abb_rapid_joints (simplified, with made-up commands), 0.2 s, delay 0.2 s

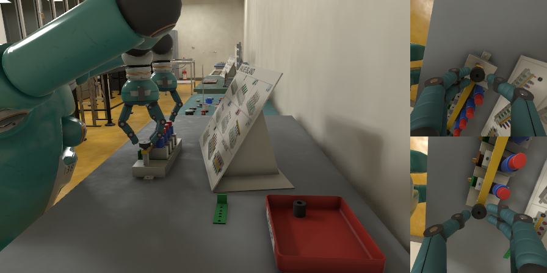R joints 135 58 -84 130 112 -79 97, 336 -61 101, 1 0 -100, 100 4 1, 28, tips 0 -23 146, 12 22 146, -12 22 147. L joints 116 74 -70 124 107 -92 -98, 410 161 102, 0 -1 -100, 100 9 0, 29, tips 0 23 146, 12 -22 147, -12 -23 147. Torso joints 389. Base. Camera 321 -855 317, 21 94 -27, 98 -22 -2
T_ROB_R: MoveAbsJ [135.4,58.1,-84.1,130.5,111.5,-78.7,96.5], v10, fine, tool0;
T_ROB_R: g_MoveTo 27.9;
T_ROB_R: Set_thumb [0.0,-22.9,145.5];
T_ROB_R: Set_index [11.5,21.9,146.4];
T_ROB_R: Set_middle [-11.5,22.2,146.7];
T_ROB_L: MoveAbsJ [116.3,73.6,-70.0,123.6,106.6,-91.5,-97.5], v10, fine, tool0;
T_ROB_L: g_MoveTo 28.8;
T_ROB_L: Set_thumb [0.0,23.4,145.7];
T_ROB_L: Set_index [11.5,-22.4,146.9];
T_ROB_L: Set_middle [-11.5,-22.6,147.1];
Set_torso [388.8];
Set_base [0.0,0.0,0.0];

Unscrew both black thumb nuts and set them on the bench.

T_ROB_R: MoveAbsJ [140.1,58.1,-90.5,130.6,112.5,-73.9,149.0], v150, fine, tool0;
T_ROB_R: Set_thumb [0.0,-22.5,145.5];
T_ROB_R: Set_index [11.5,22.5,146.4];
T_ROB_R: Set_middle [-11.5,22.3,146.7];
T_ROB_L: MoveAbsJ [112.4,72.4,-65.8,123.9,105.0,-93.5,-150.5], v100, fine, tool0;
T_ROB_L: g_MoveTo 28.5;
T_ROB_L: Set_thumb [0.0,23.5,145.6];
T_ROB_L: Set_index [11.5,-21.8,146.8];
T_ROB_L: Set_middle [-11.5,-22.7,147.1];
